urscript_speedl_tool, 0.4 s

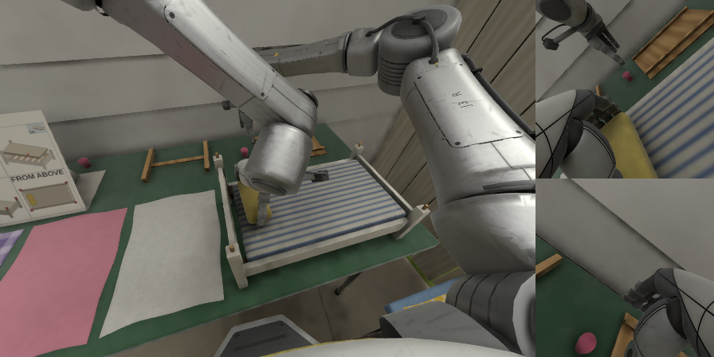R -76 398 623, 0 100 0, -28 0 96, 104, tips 9 -10 133, 25 112 135, 7 113 135, -11 113 132. L -31 373 292, -13 99 -3, 31 1 -95, 104, tips 7 25 126, 25 -122 129, 7 -120 131, -11 -121 126. Base. Head -12 46. Camera 507, 0 72 69, 100 0 0

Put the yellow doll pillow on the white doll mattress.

speedl(in_tool([0.044, 0.000, 0.038, 0.00, 0.00, 0.00]), a=5) # right
rq_move(0) # right
set_thumb([0.000, 0.000, 0.000]) # right
set_index([0.000, 0.000, 0.000]) # right
set_middle([0.000, 0.000, 0.000]) # right
set_ring([0.000, 0.000, 0.000]) # right
speedl(in_tool([-0.022, 0.034, 0.015, 0.01, 0.00, 0.06]), a=5) # left
rq_move(0) # left
set_thumb([0.000, 0.000, 0.000]) # left
set_index([0.000, 0.000, 0.000]) # left
set_middle([0.000, 0.000, 0.000]) # left
set_ring([0.000, 0.000, 0.000]) # left
set_base([0.000, 0.000, 0.000])
set_head([0.00, 0.00])
